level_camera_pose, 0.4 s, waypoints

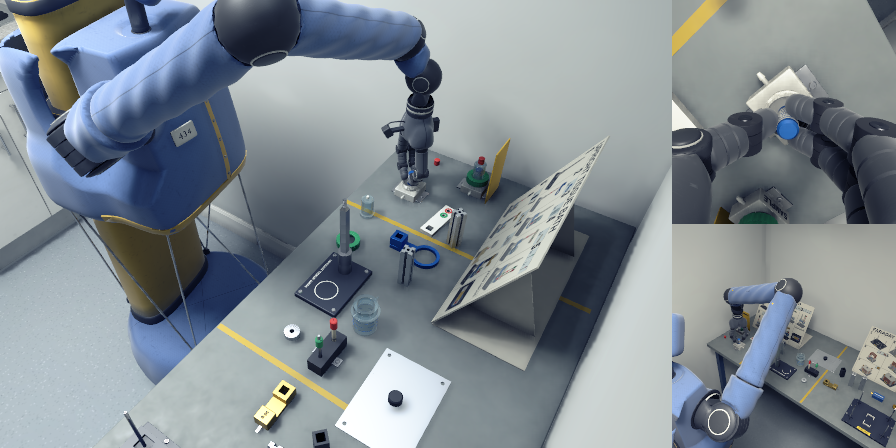R 177 837 1036, -1 100 0, -23 0 97, 6, tips 0 -16 177, 15 10 178, -15 14 178. Base. Camera 899, -1 70 72, 100 1 0
R544709509499600500477500597006t500500500i500500500m500500500 B500500500

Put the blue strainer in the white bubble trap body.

R544709509499600500477500597013t500495500i500504500m500504500
